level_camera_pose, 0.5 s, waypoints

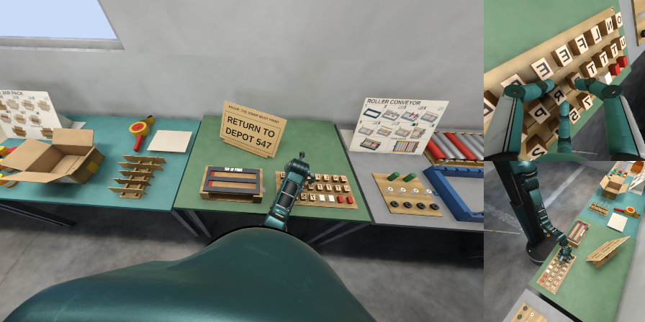R 297 691 374, 55 84 -2, 39 -28 -88, 40, tips 0 -28 153, 25 14 153, -25 14 153. Base. Camera 1554, 0 81 59, 100 0 0
R574673343555584498539472412040t500500500i500500500m500500500 B500500500

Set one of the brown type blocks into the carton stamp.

R574673343555584498539472412026t500507498i492496498m508496498
